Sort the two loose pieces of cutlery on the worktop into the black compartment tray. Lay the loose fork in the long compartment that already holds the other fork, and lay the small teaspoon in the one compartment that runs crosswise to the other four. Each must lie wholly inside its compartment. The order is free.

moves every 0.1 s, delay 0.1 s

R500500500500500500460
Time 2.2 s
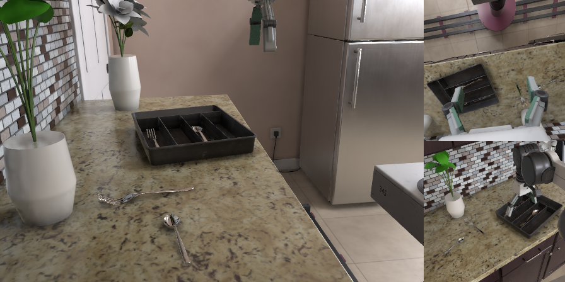C519 R529522472500600500510500401126e655450455

R495504497500499499460
R488510491500499498460
R477520484500498497460
R467528476501497496460
R460534472501496495460
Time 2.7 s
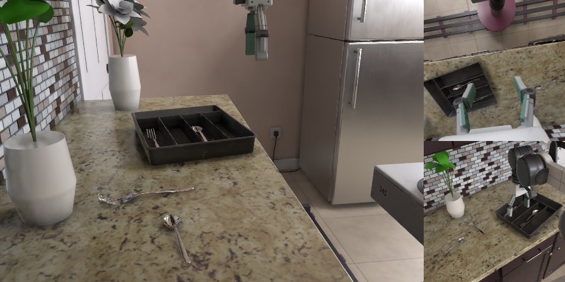C519 R524526469502600500512500401080e651450456

R456537469501495494460
R454538468501495494466
R454538467501495493500
R453539466501494493500
R453540466501494493500
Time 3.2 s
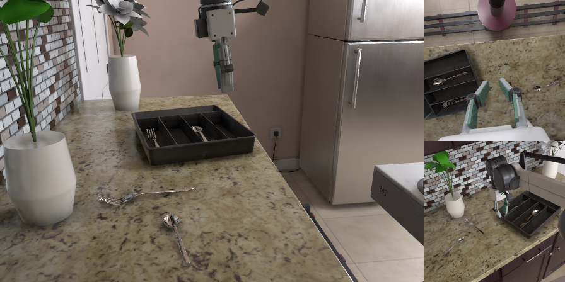C519 R506541456511599502519500402024e626452456

R453541466501494493500
R453541466502494493500
R454541468502494493500
R456542468502495493500
R459543471502495494500
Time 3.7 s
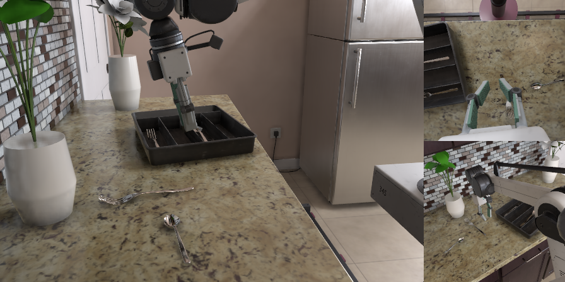C519 R486558443521597506527500404024e598462452

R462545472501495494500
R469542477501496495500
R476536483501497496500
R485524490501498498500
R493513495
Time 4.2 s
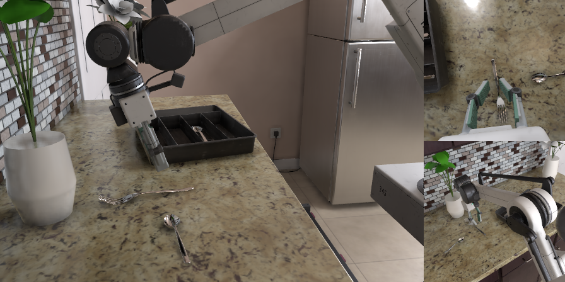C519 R473575433529595510533500406024e576477445

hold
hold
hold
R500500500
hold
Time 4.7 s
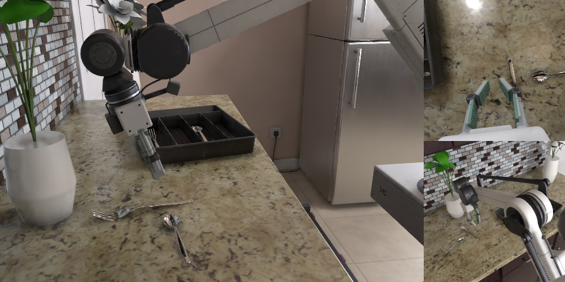C519 R471577432529595510533500406024e573479445

R500500498
R500502491500499500500
R500503482
R500506472500498500500
R501506466500497500500
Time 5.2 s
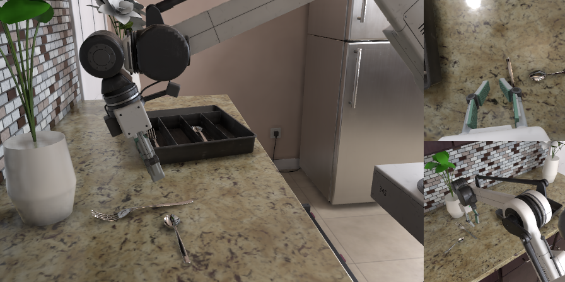C519 R471577429529595510534500406024e573480444

R501506468
R501505474500498500500
R500503484
hold
hold
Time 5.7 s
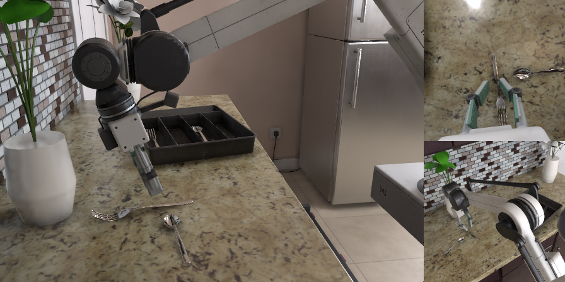C519 R471579418528595512537500407024e572482439

hold
R500502500
R501508499
R502515499
R503518498
R502518499
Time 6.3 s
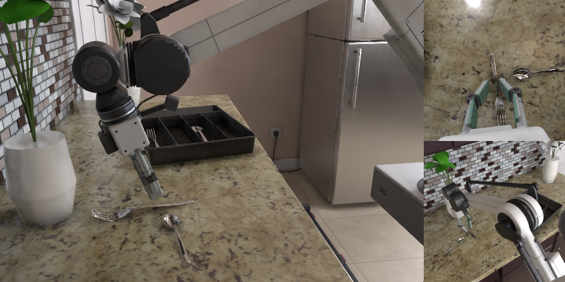C519 R472582417528595511537500407024e571483438

R501516499
R500513500500501500500
R500508500
R500504500
hold
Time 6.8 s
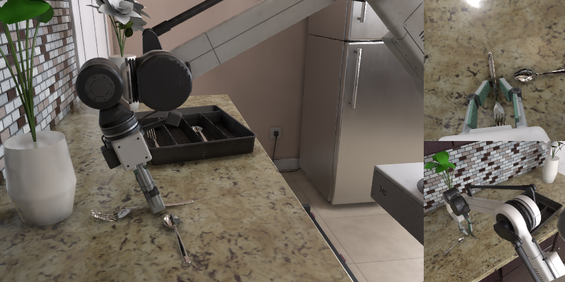C519 R472588417528595511536500407024e570484438

hold
hold
R500500500500500500483
hold
hold
hold
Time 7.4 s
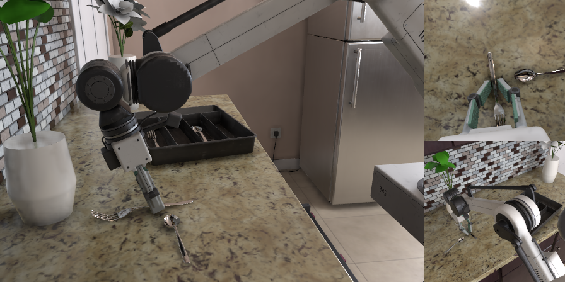C519 R472588417528595511536500407011e569484438

hold
hold
R500494500500500500497
R500483500
R501468504
R502455510
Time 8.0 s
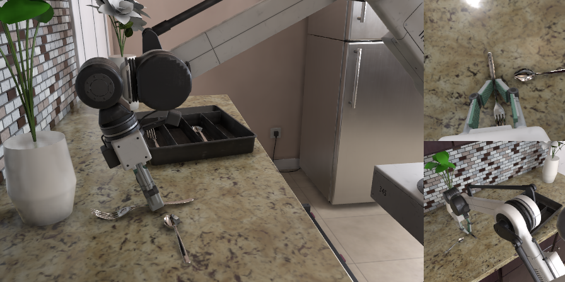C519 R472586417528595511536500407008e570484438

R504452522500503500500
R506460538500510500500
R505474553500518500500
R502486563500526500500
R497493568500532499500
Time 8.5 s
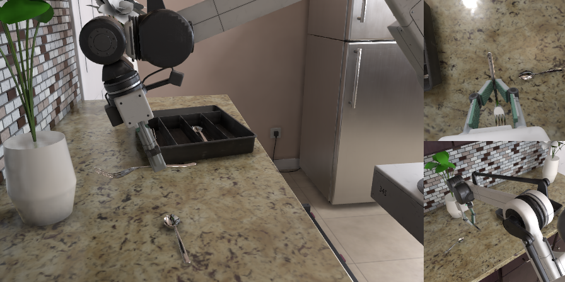C519 R474570428529595509528500404008e576477444

R493496570500537499500
R489498572500541500500
R487498573500543500500
R486499572500544500500
R485499570500545500500
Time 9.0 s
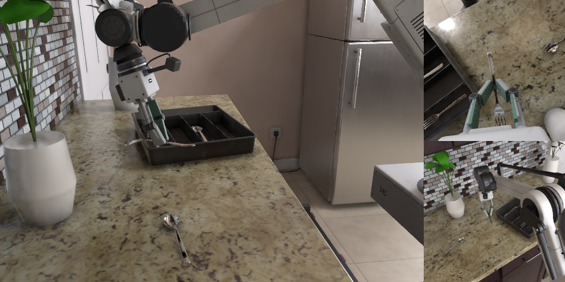C519 R471568456530595492476500403008e576476458

R486499568500545500500
R486499567501544500500
R487501566501541500500
R487504564501538500500
R489509555500534501500
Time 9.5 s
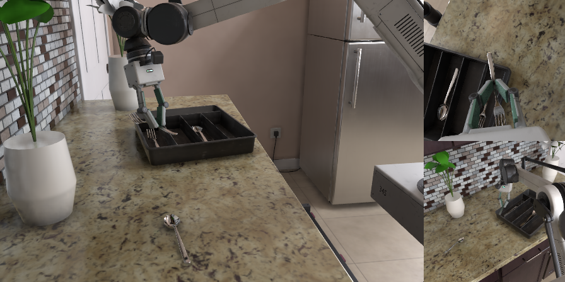C519 R466568485520595476423500436008e574479473

R492513541500529501500
R495514525500521501500
hold
hold
R500501501
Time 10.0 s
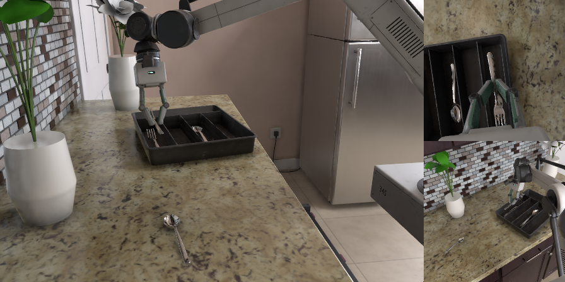C519 R463572501509595470405500469008e574482481

R500500501
hold
R500501500
R500508500
R499516500
R499523501
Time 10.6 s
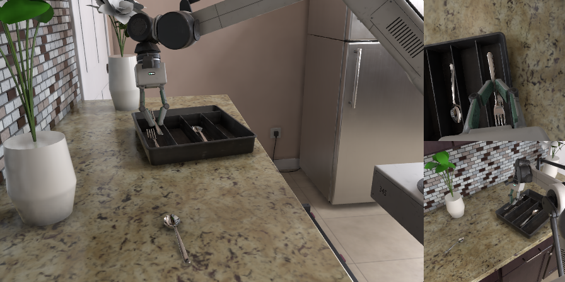C519 R463573501509595470405500470008e574482481

R499526501
R500524500
R500520500
R500515500
R500511500
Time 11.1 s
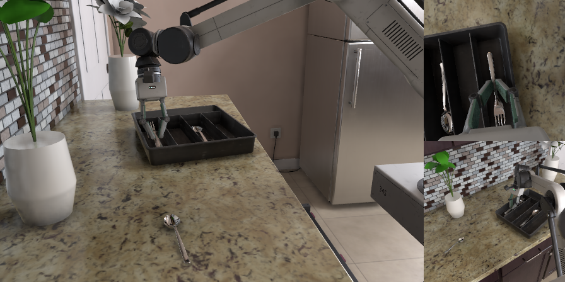C519 R462582501509595470405500470008e571484482

R500507500
hold
R500501500500501500500
hold
hold
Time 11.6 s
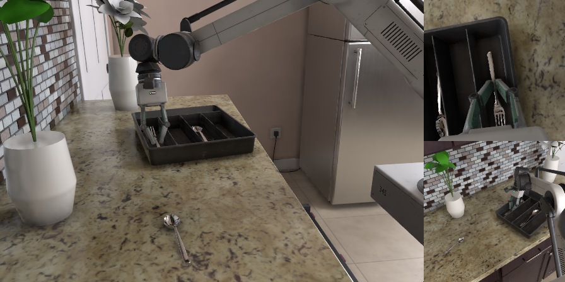C519 R462585501509595470404500470008e570485482

hold
R500500500500500500504
hold
R500493500
R500481500
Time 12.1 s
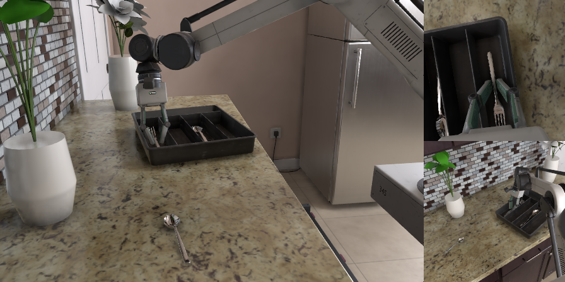C519 R462585501509595470404500471012e570485482

R501465499
R501449497
R504447484
R508457464
R512474444
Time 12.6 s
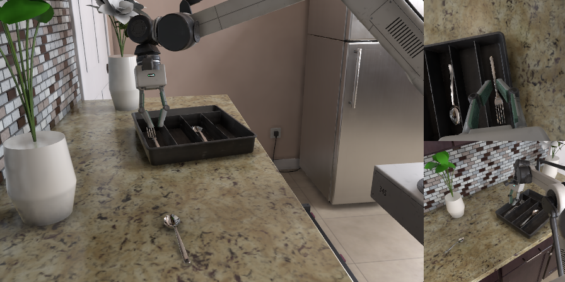C519 R463571500509595470404500471012e574481480

R515487433
R517495428
R518499424
R518501421
R518502418
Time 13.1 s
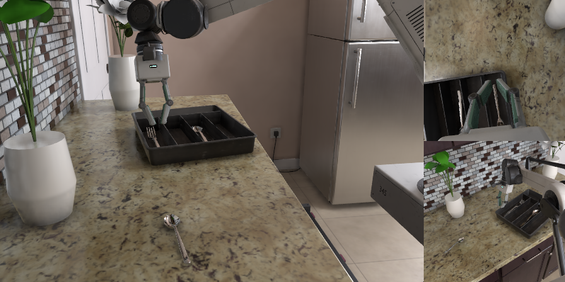C519 R468564474509595471404500471012e583471469

R519502417
R519502416500499499500
R519501417
R518502419
R518501421499500500500
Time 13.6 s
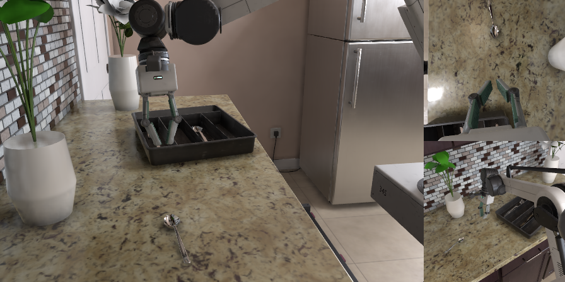C519 R475565440509595471404500470012e590466457

R518502424
R517503426
R517506428
R516512431
R515520435
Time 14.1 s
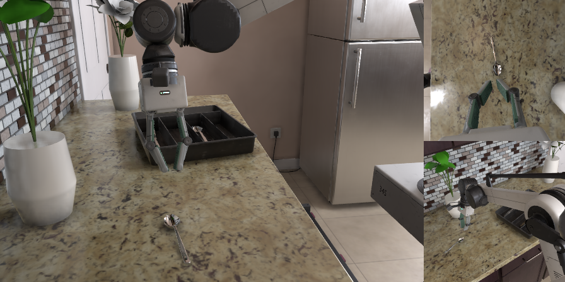C519 R482566408509595471404500470012e594464447

R512526445499499500500
R509528459
R506523475
R503514488
hold
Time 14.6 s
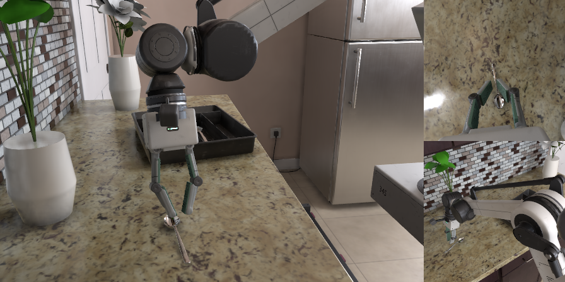C519 R487576387509595471405500470012e591467439

hold
hold
R499509501500500500512
R499518501
R499525501
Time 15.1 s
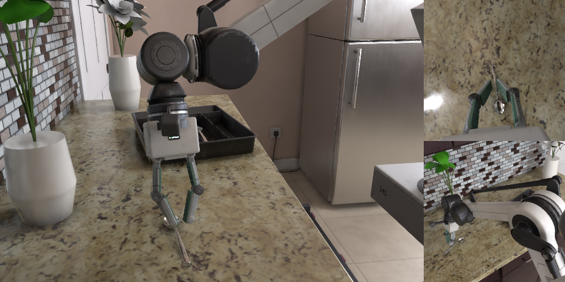C519 R487579386509595470405500470015e590467438

R500525501
R500521501
R500516500500501500500
hold
hold
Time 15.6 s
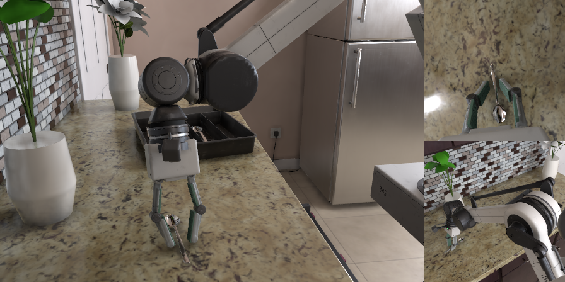C519 R487588386509595470405500470024e587470437

hold
hold
R500501500500500500483
hold
hold
R500500500
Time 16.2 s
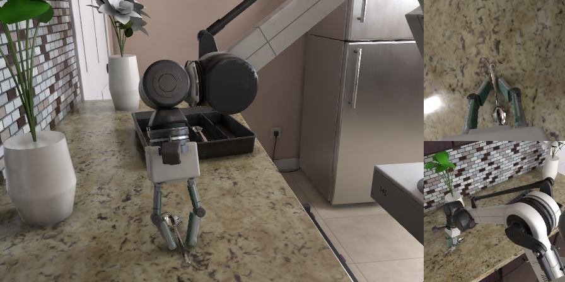C519 R487588386509595470404500470015e586470437

hold
hold
R500498500500500500497
R500487501
R500474504
R498461515500503500500
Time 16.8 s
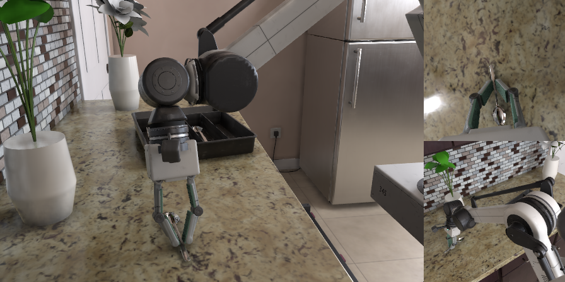C519 R487586386509595470404500470007e587470437

R496454529500506500500
R495460546500510500500
R494470558500513500500
R492483567500515500500
R491491572500517500500
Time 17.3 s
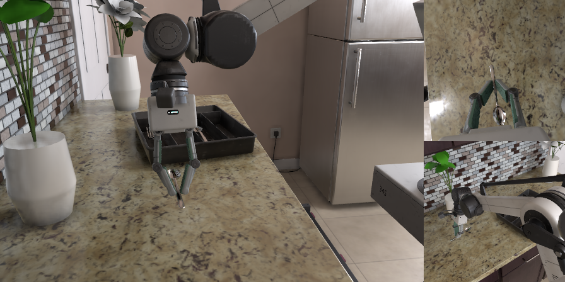C519 R485571402506595469402500482007e595464444

R491496576501519500500
R491499578501520500500
R490499581501521500500
R490499583500522500500
R490499585500523500500
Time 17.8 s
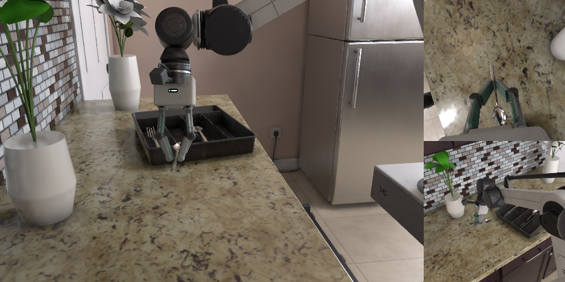C519 R481569434497595469400500509007e599461454

R490499585501524500500
R490499585501525500500
R490499585501525500500
R490499586501526500500
R490499586501525500500
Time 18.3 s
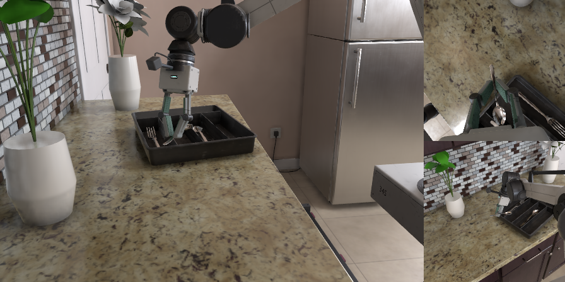C519 R478569469487595471410500543007e600461464

R490499585501525500500
R490499585501525500500
R490499583501525500500
R490499581501524500500
R490499578501523500500
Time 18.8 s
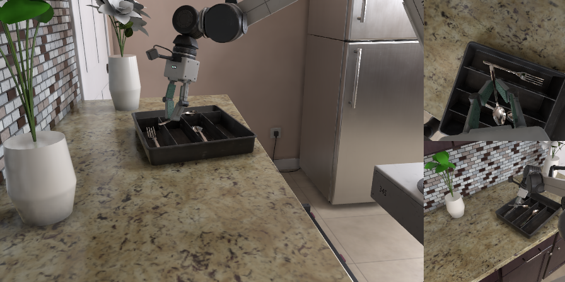C519 R474568504478595478430501572007e598463475

R491499575501522500500
R491499573501520501500
R491500572501519501500
R491502571500517500500
R492505567500516500500
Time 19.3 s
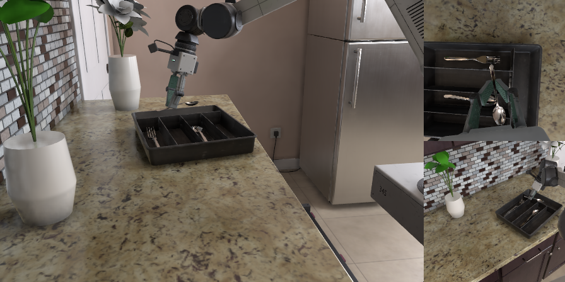C519 R470568535473595486454500589007e594468485

R493511553500514500500
R496515537501512500500
R497512520
R499507509501504500500
hold
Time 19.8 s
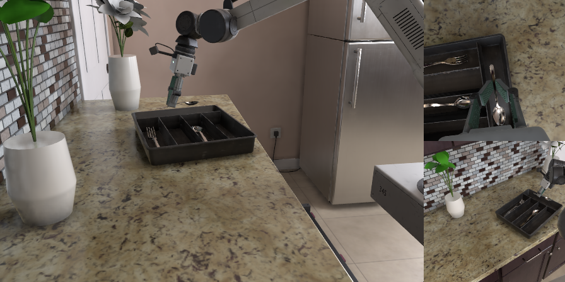C519 R468572553471595490470501595007e589475494

hold
hold
R500508499
R500516498
R499524499
R500526499
